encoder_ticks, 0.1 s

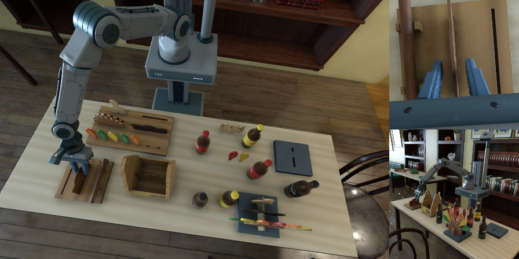R joints 29 57 -4 83 48 21 109, 668 -309 72, 46 -1 -89, -3 -100 0, 30. Torso joints 535. Base. Camera 838 116 887, -45 3 -89, -8 99 7
2377,2702,2008,2996,2590,2292,3292,30,535,0,0,2048

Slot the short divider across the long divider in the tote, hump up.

2377,2703,2008,2995,2590,2292,3292,0,535,0,0,2048
